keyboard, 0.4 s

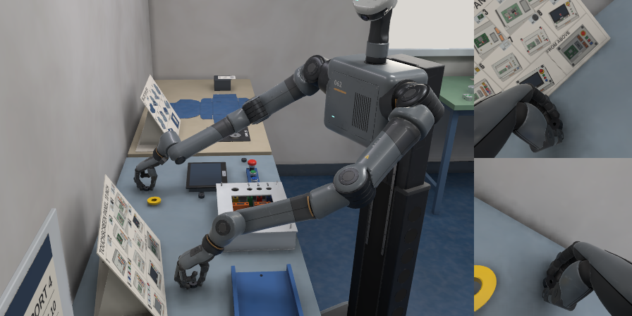R -357 910 1754, -1 100 0, -98 -1 19, 20, tips 17 27 123, 25 65 125, 6 64 124, -13 40 66. L -122 910 1158, 1 100 0, 100 -1 8, 18, tips 17 -28 123, 25 -63 125, 6 -63 124, -13 -40 66. Base. Camera 928, 0 41 91, 100 -1 0

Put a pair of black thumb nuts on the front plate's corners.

R> x20 thumb 3 30 -11 index -1 -16 -6 middle 0 -12 -6 ring 0 0 -4 L> r9 x17 thumb 0 -5 -2 index 0 2 -1 middle 0 1 0 ring 0 0 -2
